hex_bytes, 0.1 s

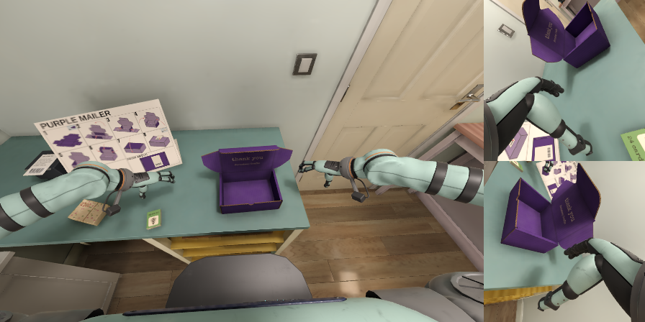R 254 479 319, -4 98 18, -81 -14 57, 81, tips 13 -10 103, 17 88 105, 4 90 105. L -292 503 288, -5 99 15, -80 5 -60, 81, tips 13 15 101, 18 -90 103, 4 -92 103. Base. Head -3 49. Camera 623, 0 77 63, 100 0 0

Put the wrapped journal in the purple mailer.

85B7F483984F8217C000080080080080080080080080080074F90E8257CB7E573D000800800800800800800800800800800800800800800
